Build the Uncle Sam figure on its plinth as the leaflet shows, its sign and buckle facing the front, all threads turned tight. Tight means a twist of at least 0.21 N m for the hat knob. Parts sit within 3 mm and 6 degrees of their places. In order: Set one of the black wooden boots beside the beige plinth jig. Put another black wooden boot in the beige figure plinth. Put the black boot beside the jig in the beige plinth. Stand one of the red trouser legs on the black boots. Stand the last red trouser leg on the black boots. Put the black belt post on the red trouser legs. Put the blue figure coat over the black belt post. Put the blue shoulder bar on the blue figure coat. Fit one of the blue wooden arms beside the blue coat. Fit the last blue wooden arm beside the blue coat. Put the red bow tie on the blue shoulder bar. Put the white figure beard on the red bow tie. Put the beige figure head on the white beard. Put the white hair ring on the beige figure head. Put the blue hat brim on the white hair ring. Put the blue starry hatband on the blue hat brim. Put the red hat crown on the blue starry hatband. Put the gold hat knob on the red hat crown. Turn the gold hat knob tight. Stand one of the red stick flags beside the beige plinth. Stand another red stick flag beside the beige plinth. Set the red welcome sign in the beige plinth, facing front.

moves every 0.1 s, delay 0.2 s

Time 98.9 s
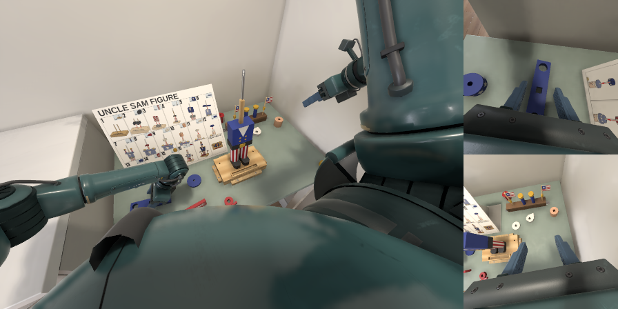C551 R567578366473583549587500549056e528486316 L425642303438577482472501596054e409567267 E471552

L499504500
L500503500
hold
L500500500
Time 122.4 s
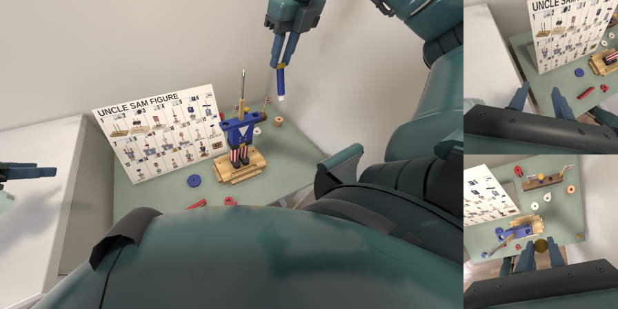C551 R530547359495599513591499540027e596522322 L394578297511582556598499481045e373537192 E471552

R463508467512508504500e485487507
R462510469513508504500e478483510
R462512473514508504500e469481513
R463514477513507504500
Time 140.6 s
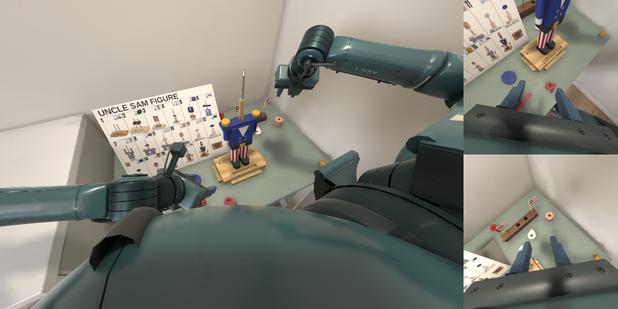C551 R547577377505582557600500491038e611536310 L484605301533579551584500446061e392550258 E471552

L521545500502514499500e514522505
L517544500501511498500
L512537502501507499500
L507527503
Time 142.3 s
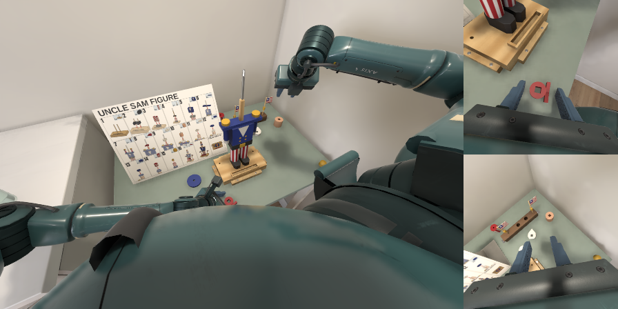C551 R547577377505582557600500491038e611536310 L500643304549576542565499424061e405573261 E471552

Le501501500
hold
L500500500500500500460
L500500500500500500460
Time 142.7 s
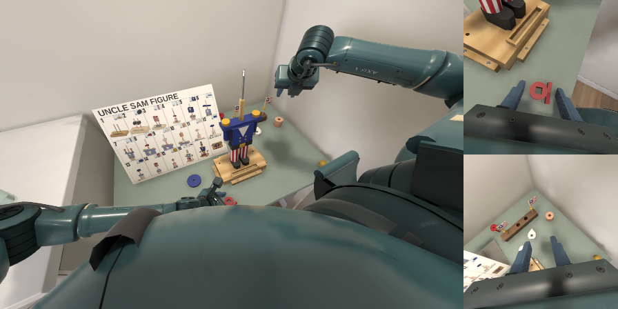C551 R547577377505582557600500491038e611536310 L500645304549576542565500424061e406574262 E471552

L500500500500500500460
L500500500500500500460
L500500500500500500460
hold
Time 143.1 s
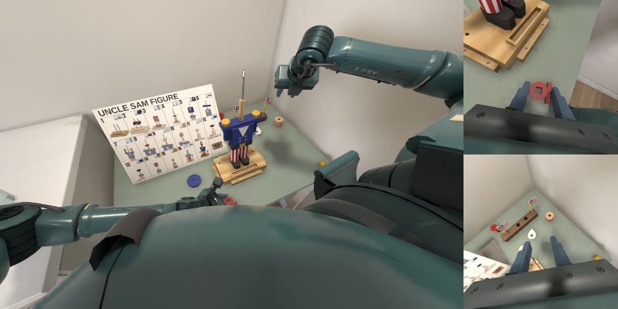C551 R547577377505582557600500491038e611536310 L501645304549576542565500424041e406574261 E471552

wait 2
L500491500
L500480500
L500466501e494477508
L500457502e493468511
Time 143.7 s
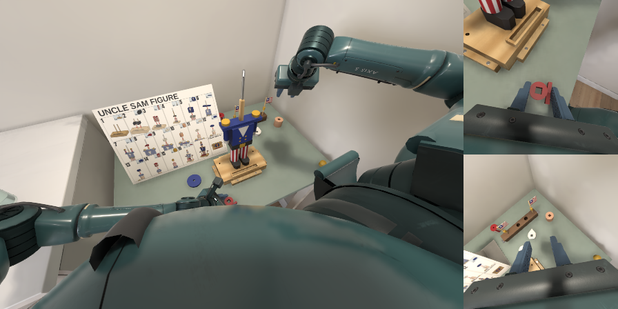C551 R547577377505582557600500491038e611536310 L501644304549576542565499424040e406573262 E471552

L500448504500501500500e493460512
L500443505500502500500e493454511
L500441506500503500500e495451509
L500441506e496450506
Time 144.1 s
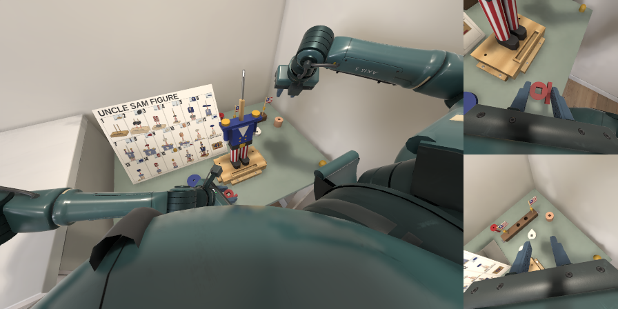C551 R547577377505582557600500491038e611536310 L500627305550576542565500424040e403561265 E471552

Re501501500 L500441507500502500500e498449503
L500441508500503500500e499449499
L500441510500503500500e500452496
L500442511500503500500e499458493
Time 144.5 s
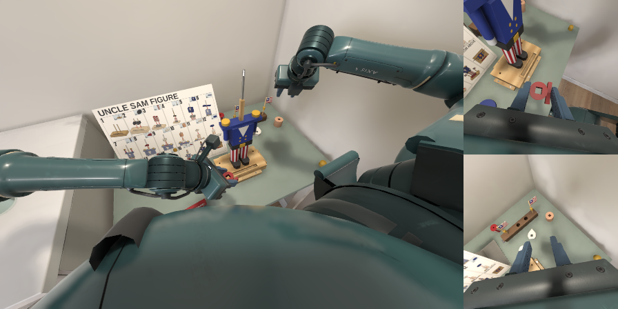C551 R547577377505582557600500491038e611536310 L500602308551576540563500422040e401540268 E471552

L499442513500503500500e500464492
R500501500 L499444514500504500500e502472493
L499444517500504500500
L498445519500504500500
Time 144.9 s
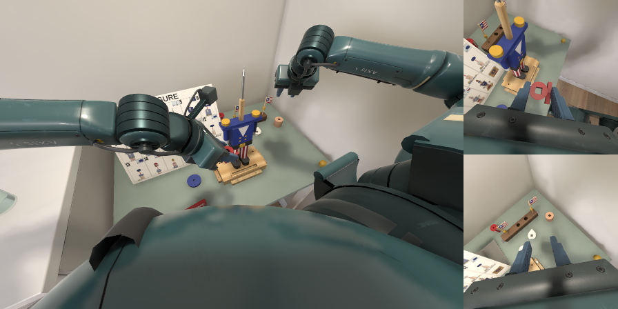C551 R547577377505582557600500491038e611537310 L500577313552576538559500419040e401522266 E471552

L497447523500505499500
L497450528500506499500
L497457536500507500500
L497465541500507500500
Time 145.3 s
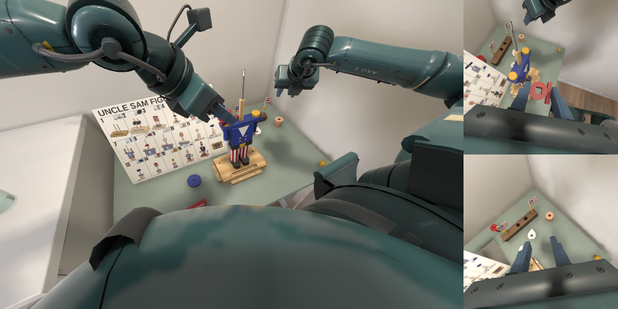C551 R547577377505582557600500491038e611537310 L499554321555576535554500416040e403515264 E471552

L500480543500507500500
L504493540500506500500
L509501528
L510503515
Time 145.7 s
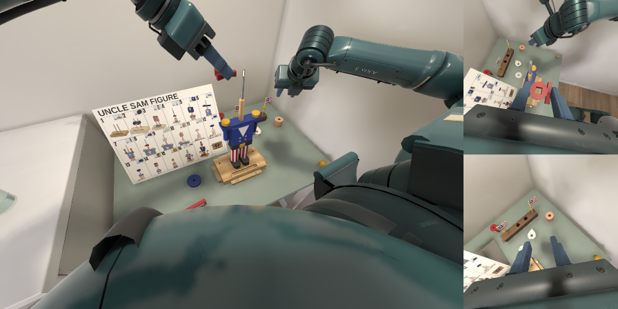C551 R547577377505582557600500491038e611537310 L498539337558576529545499411040e412516271 E471552

L508502507
L505501503
L502501502
hold
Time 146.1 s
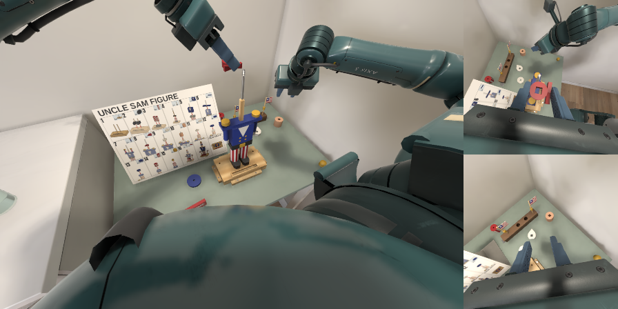C551 R547577377505582557600500491038e611537310 L501540345559576527542500409040e420517275 E471552

hold
hold
L509501504
L517502508
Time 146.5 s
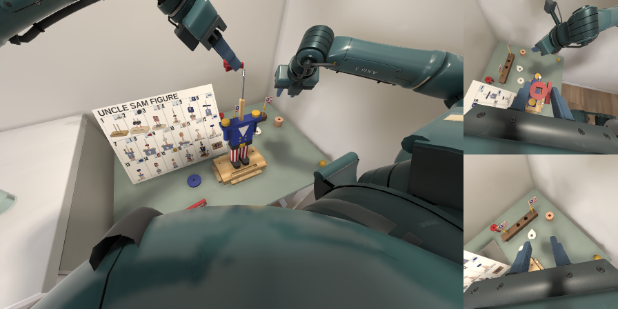C551 R547577377505582557600500491038e611537310 L502540345559576528543500410040e421517276 E471552

L521503509
L517505509501500500500
L510507506
L504508502
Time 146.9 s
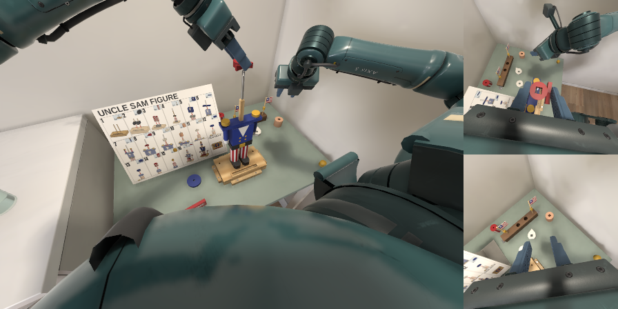C551 R547577377505582557600500491038e610537310 L508541348559576527543500409040e427517278 E471552

L500508500
L499510500
L500514500
L501519500
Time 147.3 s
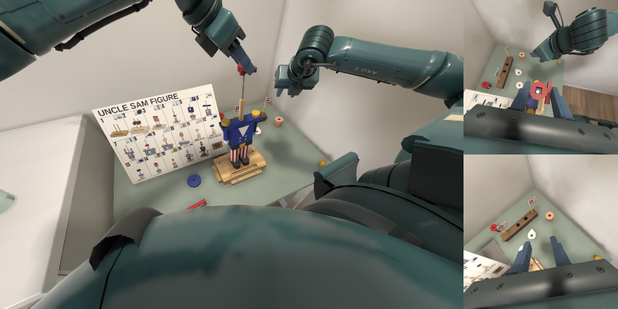C551 R547577377505582557600500491038e611537310 L510545349559576528543500410040e429519279 E471552

L500527500
L500533500
L500533500
L500528500
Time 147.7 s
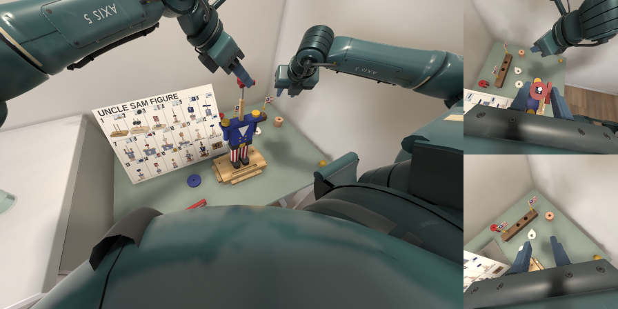C551 R547577377505582557600500491038e611537310 L510554349559576528543500409040e427523279 E471552

L499521500
L499514500
L500507500
hold
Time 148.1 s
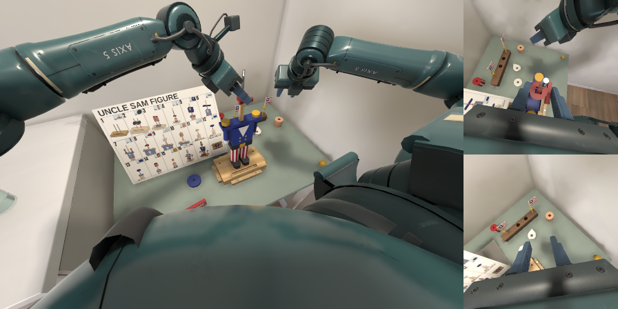C551 R547577377505582557600500491038e611537310 L510565349559576528543500410040e425529280 E471552

hold
L500508500
L500516501
L500525501
L501529500
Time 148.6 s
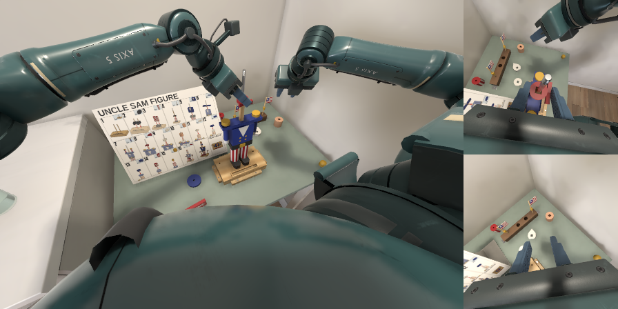C551 R547577377505582557600500491038e611537310 L510567349559576528543500409040e425530280 E471552

L500527500
L500521500
L500516500
L501511500
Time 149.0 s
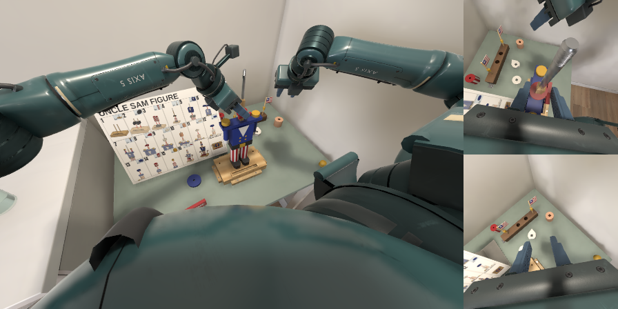C551 R547577377505582557600500491038e611537310 L510578349559576528543500410040e425536280 E471552

L501505500
hold
L500501500
hold
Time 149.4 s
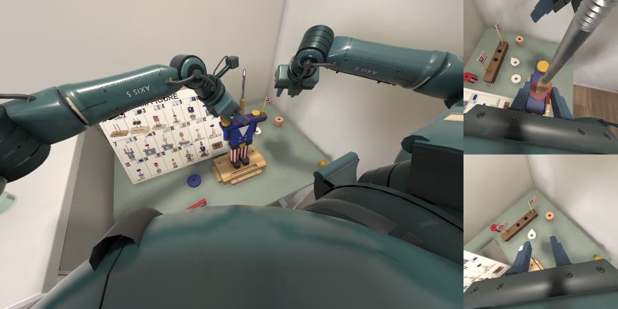C551 R547577377505582557600500491038e611537310 L510582349559576528543500410040e425538280 E471552

L500501500500501500512
hold
hold
hold
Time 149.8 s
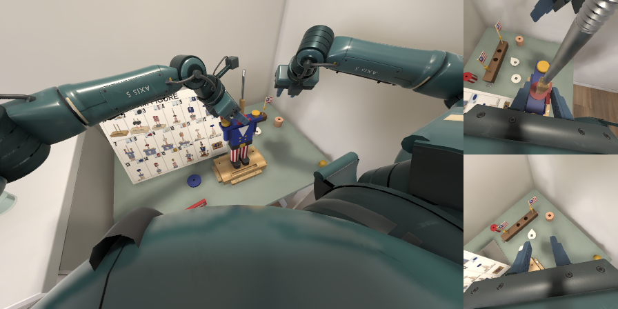C551 R547577377505582557600500491038e611537310 L510582349559576528542501409044e425538280 E471552

R500501501 L500498500
R499507504500499500500 L496493498
R497515507500497500540 L491487496
R495522510499490500500 L486483494
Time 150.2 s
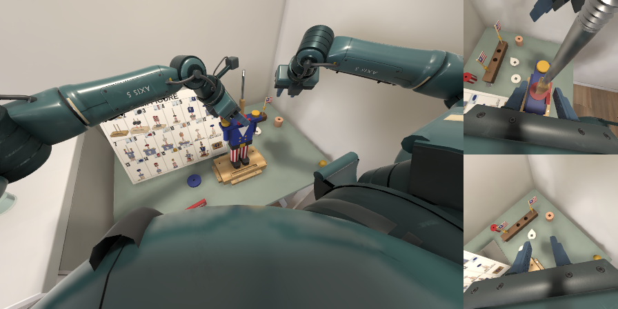C551 R547577377505582557600500491038e611537310 L510582349559576527542500409052e425539280 E471552

R493527513499483500500 L483482493500499500500
R493530514499478500500 L477485490500498501500e478486490
R492530513499475500500 L470488486500497501500e471485485
R492530513499474500500e499501500 L460492482499494500500
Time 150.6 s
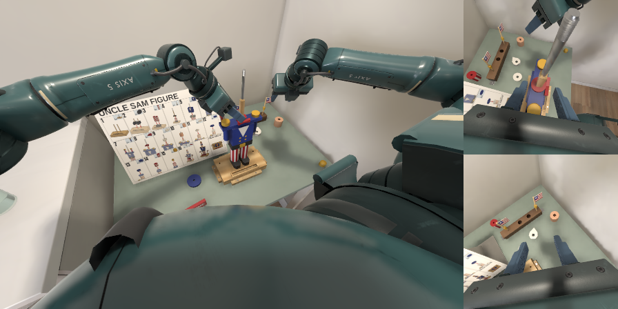C551 R545586381497583556600500505057e610537310 L505576347559576528542500409052e419535278 E471552

R492530513500474500500e497500503 L453495479499492500500
R492529513500474500500e494499507 L450497478499490501500
R493530512499474500500e490500511 L449500478499490501500
R493529513499474500500e487499515 L450501478499490501500e479496480
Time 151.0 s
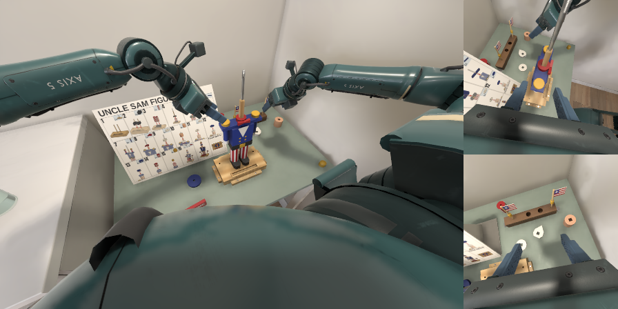C551 R542599387478583551592500540078e610539311 L489573340556576532549500413052e404530269 E471552

R494529512499474499500 L450501479499490501500
R494529513500474499500 L450501478499489501500
R494529512500473499500 L449502477499489501500
R493529512500473499500 L450502478499489501500
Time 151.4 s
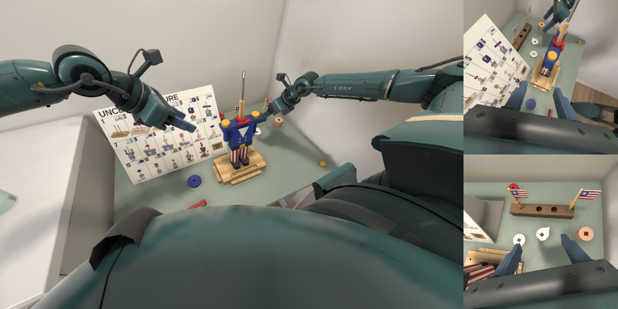C551 R539612392462584538571500570078e605539317 L469573330549578539562500421052e389528255 E471552

R493530512500475499500 L450502479499489501500
R493530511500478500500 L450502479498488501500
R493530509501483500500 L451502479498488501500e486499457
R494526505501490500500 L451503479498487501500
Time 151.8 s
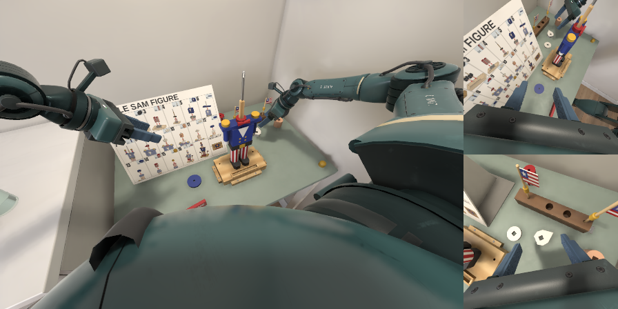C551 R536625398452585521541500591078e594545326 L447574321542579546574500433052e378529236 E471552

R496519503e486509506 L452503478499487501500
R498509502e492502504 L452503478499487501500
Re497500502 L452504479498486501500
L452504480498485501500
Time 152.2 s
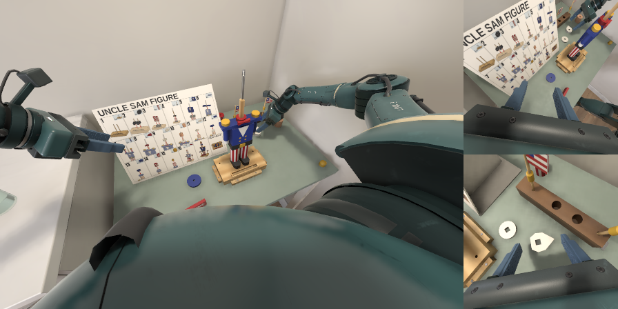C551 R534635400449585513525500597078e585552330 L427574312532580551585500447052e373529217 E471552

L453505480498484501500
L457506481498484500500
L462508483498486500500
L471508487499491501500
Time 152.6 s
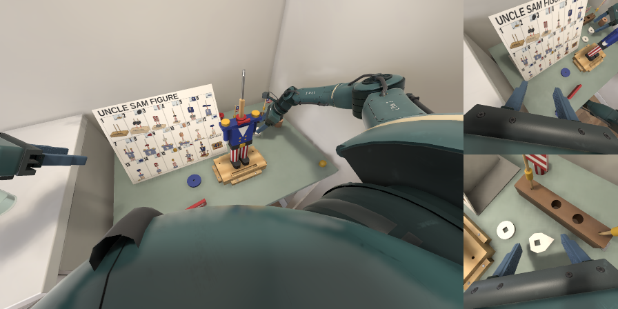C551 R533635400449585513525500597078e584552331 L407575303520581555594500466052e372532201 E471552

L480506491499496501500
L490503496
L497501499500499500500
hold
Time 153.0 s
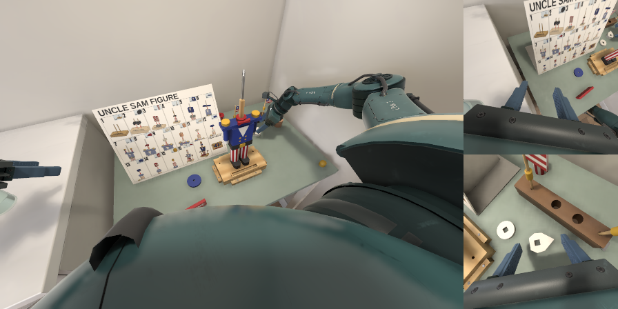C551 R533635400449585514525500597078e584552331 L394578297511582555598500480052e373534193 E471552

L501500500500500500500
R500501500 L500500500
R499507500
R497513500500499500500
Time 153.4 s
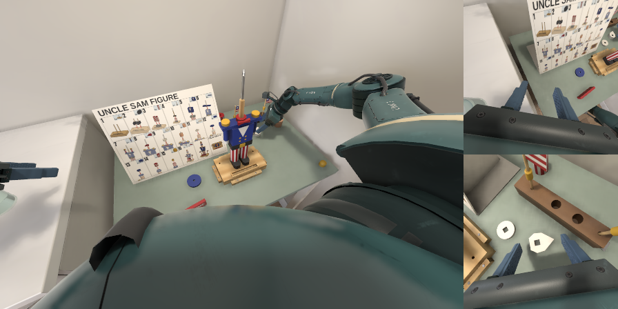C551 R533635400449585514525500597078e584552331 L394579297511583555598500481052e373534192 E471552

R496515500
R496514501
R497512501
R497509501
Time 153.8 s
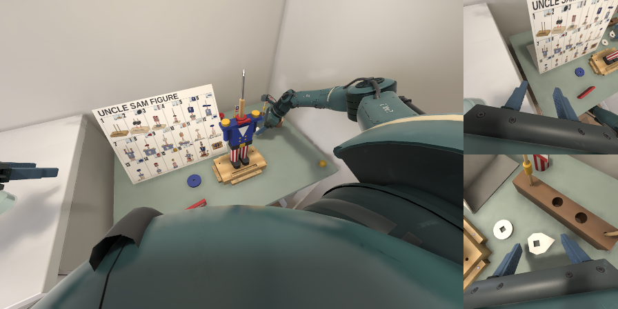C551 R532640400449585513524500597078e582555331 L393579297511583555598500481052e373534192 E471552

R499506501
R499504501
hold
hold
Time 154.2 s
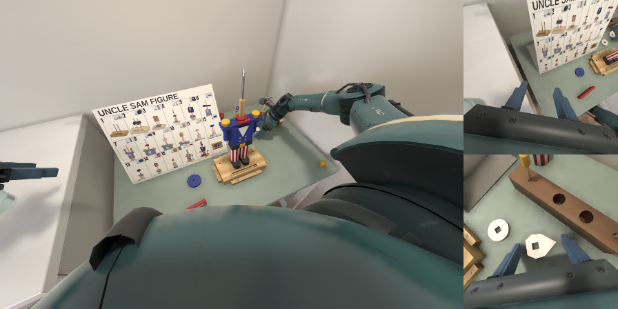C551 R531644401449585513525500597078e579558332 L393579297511583555598500481052e373534192 E471552

hold
R500500499500500500460
R500500500500500500460
R500500500500500500460
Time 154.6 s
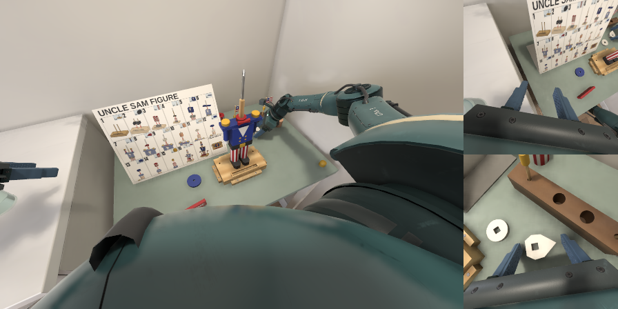C551 R531644401449585513525500597078e578559332 L393579297511583555598500481052e373534192 E471552

R500500500500500500460
R500501499500500500460
R500501500500500500490
R500501500500500500490
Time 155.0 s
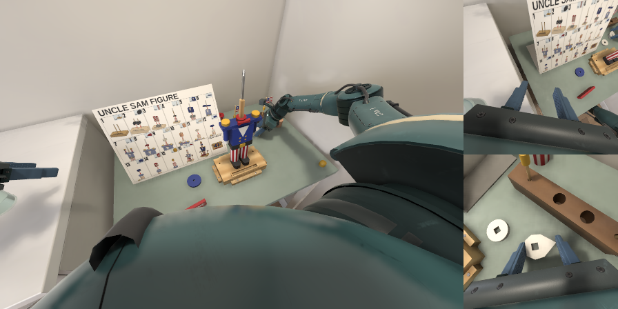C551 R531644401449585513525500597057e578558332 L394579297511583555598500481052e373534192 E471552

R500501500500500500490
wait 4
R500492500
R500481500
R499468500500502500500 L500500500
R499459498500505500500
R498451497500508500500
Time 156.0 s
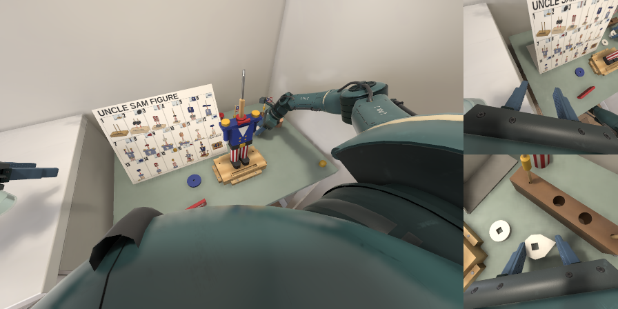C551 R531641401449585513525500597057e580556332 L393579297511583555598500481052e373534192 E471552

R497447497500511500500
R496446496499513500500
R496447495499513501500
R496448494499514501500
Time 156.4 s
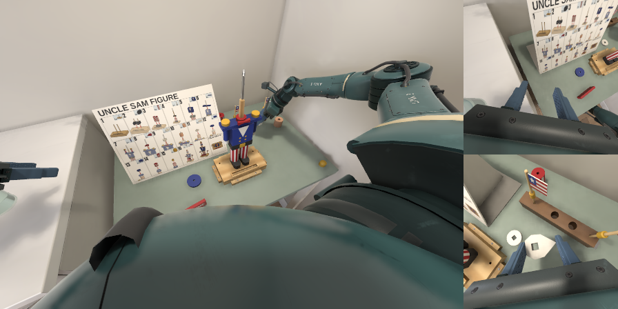C551 R530621400451585519535499594057e590544329 L393579297511583555598500481052e373534192 E471552

R495448494500515500500e514480488
R494448494500516500500e510482491
R494449493499516500500e508483491
R494451492499517500500
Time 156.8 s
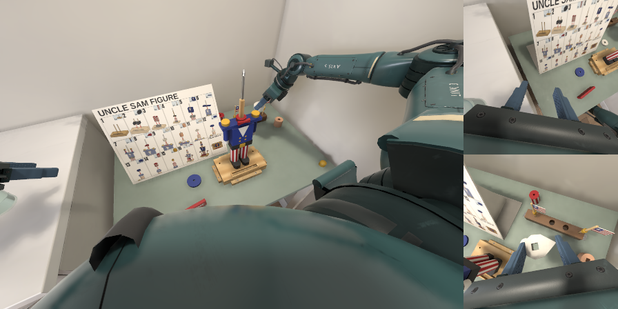C551 R529599397455585528553500585057e597535323 L393579297511583555598500481052e373534192 E471552

R494452491499517500500
R493452490500518500500
R492454489500519500500
R491455488500520500500
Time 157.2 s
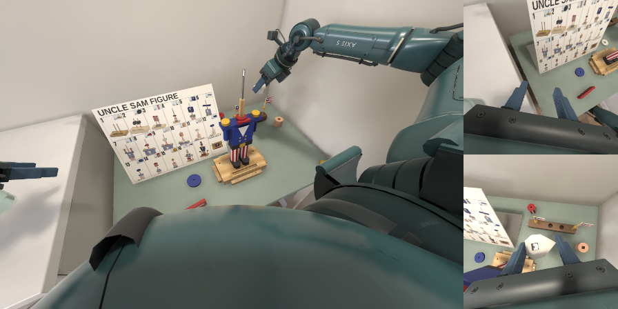C551 R526578394463585538571500570057e600528320 L393578297511583555598500481052e373534192 E471552

R491457487499520500500
R490459485499521500500e488478504
R490461484500522500500e485474504
R489463482500523500500e482473504
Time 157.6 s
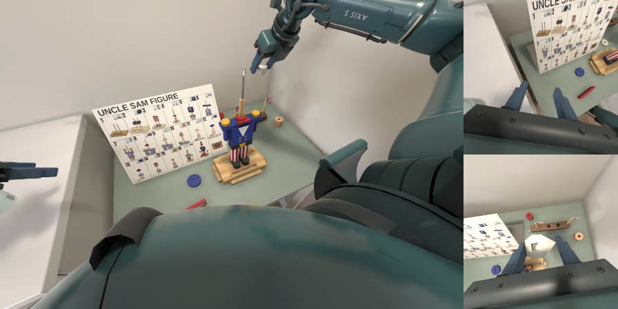C551 R523559389475585546588500547057e598522320 L393578297511583555598500481052e373534192 E471552

R488466481500524500500e478472504
R487470479500525500500
R487473478500526500500
R486477476500526500500
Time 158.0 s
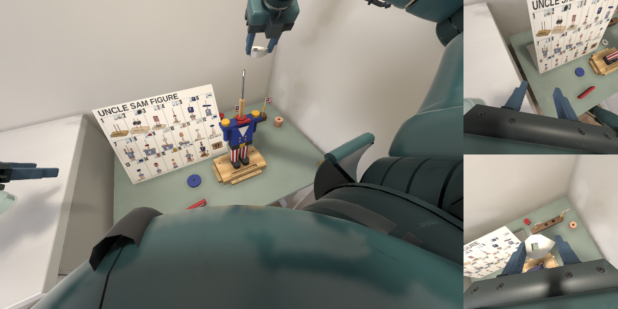C551 R519543381491585552599500516057e591512322 L393579297511583555598500481052e373534192 E471552

R485480475500527500500
R484485474500527500500
R483489472500528500500e464475498
R483494471500528500500e463472492
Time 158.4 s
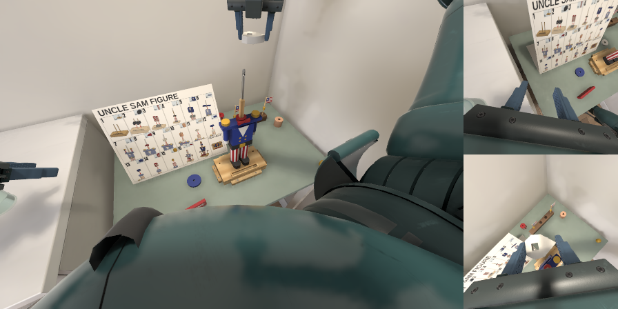C551 R513533371511585552598500479057e579500323 L393579297511583555598500481052e373534192 E471552

R483498470500528500500e463473490
R483503470500527500500e464475488
R483507470500527501500e465481489
R484511470500527501500e468489493
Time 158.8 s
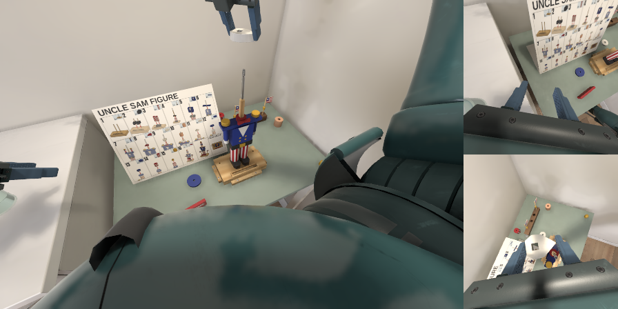C551 R506530359531585543582500442057e563489321 L394579297511583555598500481052e373534192 E471552

R486514472500525500500
R491516478500520500500
R496514485500515500500
R503510493499509501500
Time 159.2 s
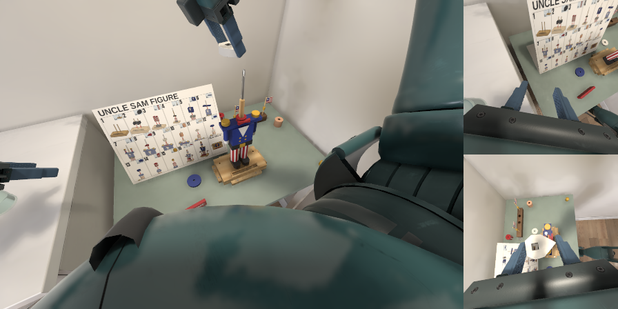C551 R500535347544585529555500416057e550484317 L394579297511583555598500481052e373534192 E471552

R507507500
R507504503
R504502502
R502500501
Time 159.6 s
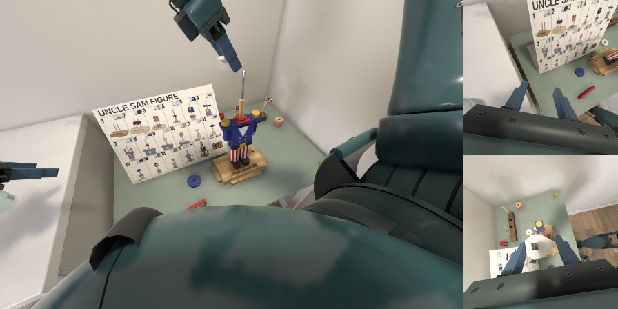C551 R500539343548585522542500409057e548485318 L394579297511583555598500481052e373534192 E471552

hold
hold
hold
hold
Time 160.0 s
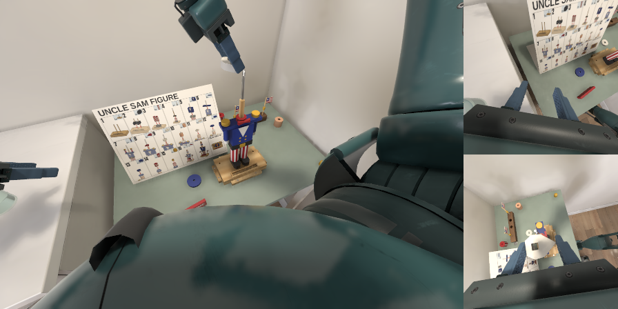C551 R501540344547585522542500409057e549485318 L393579297511583555598500481052e373534192 E471552

R508501503
R517501506
R521503507501499500500
R518505506
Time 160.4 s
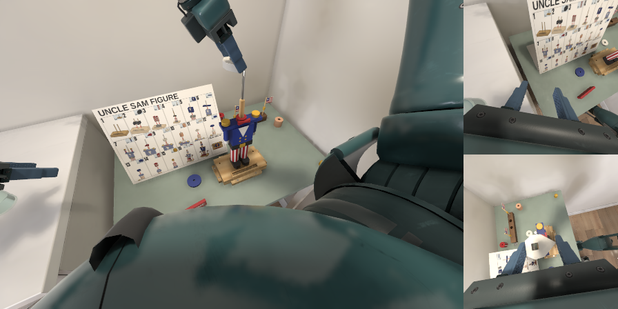C551 R504540344547585522542500409057e550485319 L394579297511583555598500481052e373534192 E471552

R510506504
R504507502500500499500
R501509501
R500511500
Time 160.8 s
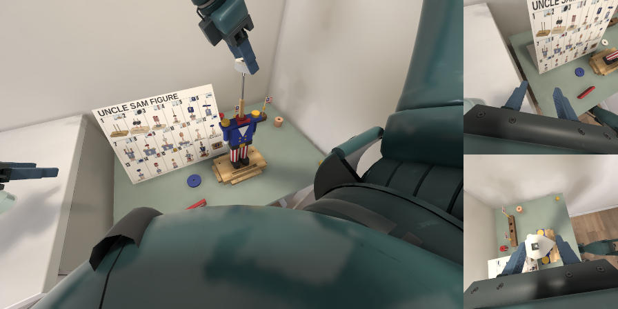C551 R509542347547585523543501410057e557486319 L393579297511583555598500481052e373534192 E471552

R500515500
R500520500
R500527500
R500532501
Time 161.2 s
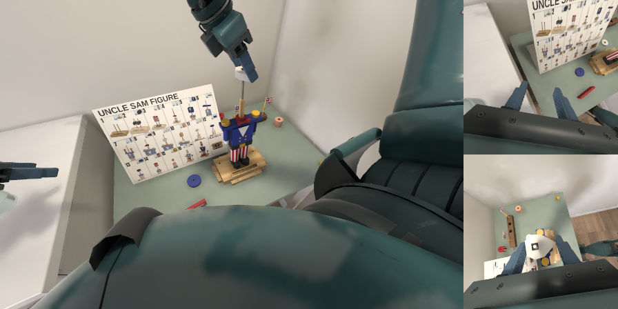C551 R510547347548585523543501410057e557488321 L393579297511583555598500481052e373534192 E471552

R500532500
R500527500
R500520500e496504503
R499513500
